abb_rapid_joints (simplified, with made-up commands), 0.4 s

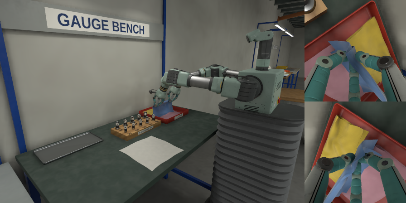R joints 97 15 -107 68 -123 73 39, 713 -94 967, 47 0 -88, -88 0 -47, 5, tips 0 -8 146, 8 7 147, -9 8 147. L joints 97 16 -108 69 -122 71 39, 712 101 968, 47 -1 -88, 88 0 47, 5, tips 0 9 147, 9 -7 147, -8 -7 147. Torso joints 374. Base. Camera -192 1156 1372, 64 -72 -26, -75 -67 0
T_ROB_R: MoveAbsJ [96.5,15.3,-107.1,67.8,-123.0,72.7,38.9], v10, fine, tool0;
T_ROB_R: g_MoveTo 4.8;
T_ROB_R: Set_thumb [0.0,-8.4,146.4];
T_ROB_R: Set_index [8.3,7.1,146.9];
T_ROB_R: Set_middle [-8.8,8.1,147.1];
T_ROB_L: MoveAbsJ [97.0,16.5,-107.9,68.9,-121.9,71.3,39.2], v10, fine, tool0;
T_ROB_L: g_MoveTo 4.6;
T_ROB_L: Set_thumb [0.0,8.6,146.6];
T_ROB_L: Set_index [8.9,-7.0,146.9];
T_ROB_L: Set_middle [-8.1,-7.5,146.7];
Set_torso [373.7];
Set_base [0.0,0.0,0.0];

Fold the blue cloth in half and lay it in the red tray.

T_ROB_R: MoveAbsJ [94.0,13.4,-106.9,62.5,-125.0,68.7,38.9], v60, fine, tool0;
T_ROB_R: g_MoveTo 0.0;
T_ROB_R: Set_thumb [0.0,-3.0,143.7];
T_ROB_R: Set_index [9.0,4.7,146.4];
T_ROB_R: Set_middle [-8.0,4.3,146.9];
T_ROB_L: MoveAbsJ [94.4,14.8,-107.5,63.9,-123.9,67.1,39.5], v60, fine, tool0;
T_ROB_L: g_MoveTo 0.0;
T_ROB_L: Set_thumb [0.0,2.6,143.7];
T_ROB_L: Set_index [9.0,-5.0,146.8];
T_ROB_L: Set_middle [-8.0,-5.0,146.9];
